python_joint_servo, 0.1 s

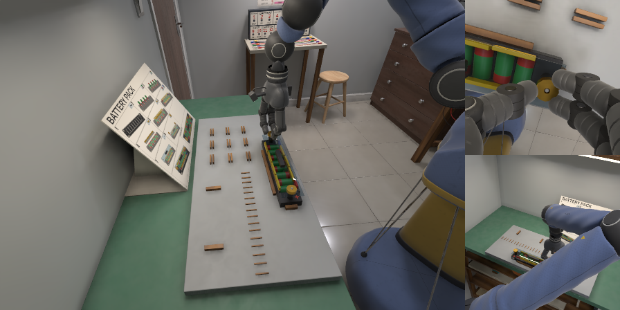R joints 1 132 -7 129 -57 28 -118, 491 -547 911, 0 0 -100, -30 -95 0, 12, tips 0 -16 176, 15 19 177, -15 18 177. Torso joints 468. Base. Camera 930 -92 1332, -40 -66 -64, -83 55 -5
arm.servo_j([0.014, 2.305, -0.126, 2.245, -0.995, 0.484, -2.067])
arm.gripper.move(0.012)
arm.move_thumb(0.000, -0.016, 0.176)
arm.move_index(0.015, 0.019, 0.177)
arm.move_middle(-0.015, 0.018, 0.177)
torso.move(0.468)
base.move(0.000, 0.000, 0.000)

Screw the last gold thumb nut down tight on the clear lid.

arm.servo_j([0.010, 2.281, -0.104, 2.237, -1.030, 0.481, -1.655])
arm.gripper.move(0.000)
arm.move_thumb(0.000, -0.008, 0.172)
arm.move_index(0.015, 0.013, 0.176)
arm.move_middle(-0.015, 0.011, 0.175)
